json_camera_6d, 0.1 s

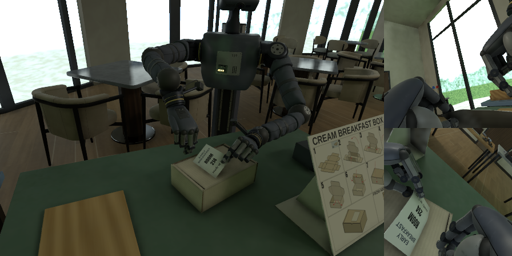R -14 66 737, -3 90 44, 50 40 -77, 0, tips 15 41 124, 24 50 125, 6 50 125, -10 41 60, -22 40 55. L 105 104 730, -68 66 -32, 1 44 90, 0, tips 18 -43 123, 21 -52 126, 6 -45 62, -10 -43 56, -22 -42 51. Base. Camera 1311, 3 -90 -44
{"right": {"position": [-0.014, 0.066, 0.737], "rotation": [0.868, -0.192, 0.458, 0.495, 0.398, -0.772], "gripper": 0.000, "thumb": [0.015, 0.041, 0.124], "index": [0.024, 0.050, 0.125], "middle": [0.006, 0.050, 0.125], "ring": [-0.010, 0.041, 0.060], "little": [-0.022, 0.040, 0.055]}, "left": {"position": [0.105, 0.104, 0.730], "rotation": [-0.733, -0.610, 0.301, 0.005, 0.438, 0.899], "gripper": 0.000, "thumb": [0.018, -0.043, 0.123], "index": [0.021, -0.052, 0.126], "middle": [0.006, -0.045, 0.062], "ring": [-0.010, -0.043, 0.056], "little": [-0.022, -0.042, 0.051]}, "base": [0.000, 0.000, 0.000]}

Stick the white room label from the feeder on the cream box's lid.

{"right": {"position": [-0.014, 0.066, 0.737], "rotation": [0.868, -0.192, 0.458, 0.495, 0.399, -0.772], "gripper": 0.000, "thumb": [0.015, 0.044, 0.123], "index": [0.023, 0.048, 0.124], "middle": [0.006, 0.049, 0.125], "ring": [-0.010, 0.042, 0.059], "little": [-0.021, 0.040, 0.055]}, "left": {"position": [0.107, 0.109, 0.734], "rotation": [-0.733, -0.610, 0.301, 0.005, 0.437, 0.899], "gripper": 0.000, "thumb": [0.024, -0.057, 0.117], "index": [0.020, -0.033, 0.117], "middle": [0.006, -0.045, 0.063], "ring": [-0.010, -0.043, 0.056], "little": [-0.022, -0.041, 0.051]}, "base": [0.000, 0.000, 0.000]}
